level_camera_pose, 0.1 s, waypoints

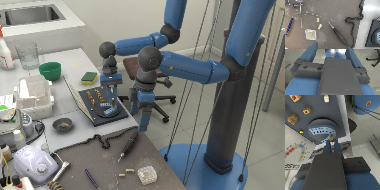R -133 644 976, 9 91 -40, 98 0 22, 13. L -17 552 725, -17 98 -5, -27 0 96, 94. Base. Camera 716, 0 53 85, 100 1 0
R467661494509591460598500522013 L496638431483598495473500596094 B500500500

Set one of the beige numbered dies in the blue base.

R466662494509591459598499518009 L496638431484599495472500596094
